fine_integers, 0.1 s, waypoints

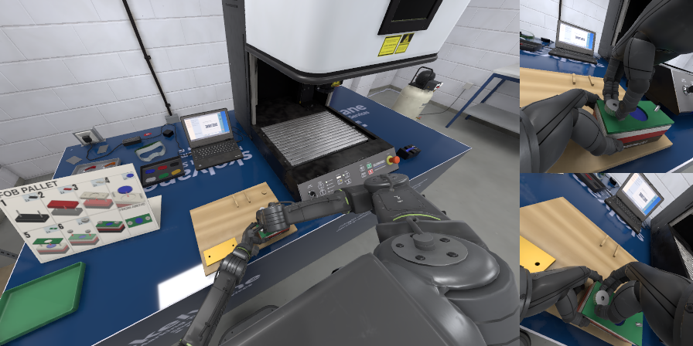R 391 -179 84, -15 2 -99, 98 -12 -16, 20, tips 12 23 104, 20 55 105, 6 55 105, -8 35 49, -18 35 44. L 389 -182 40, 0 -84 -55, -100 0 0, 51, tips 13 -9 105, 20 -73 105, 5 -73 105, -9 -36 48, -18 -35 43. Base. Head -26 47. Camera 125 -36 723, 61 -30 -73, -44 -90 0
39127,-17946,8371,-22562,-20043,1534,2007,1158,2254,10432,1962,5548,10527,558,5494,10485,-850,3544,4872,-1825,3478,4448,38905,-18162,4037,16179,-16195,8743,5130,1265,-924,10468,1956,-7317,10543,458,-7310,10504,-885,-3564,4774,-1813,-3520,4320,0,0,0,-4535,8210

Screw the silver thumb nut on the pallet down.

39127,-17946,8371,-20962,-21797,1676,556,1258,2654,10332,1962,5348,10427,558,5394,10385,-950,3544,4872,-1803,3509,4391,38891,-18136,4135,16202,-16182,8696,3678,1465,-3524,9968,1856,-5817,10443,558,-5710,10204,-885,-3663,4574,-1813,-3519,4220,-32,-4,1,-4575,8127
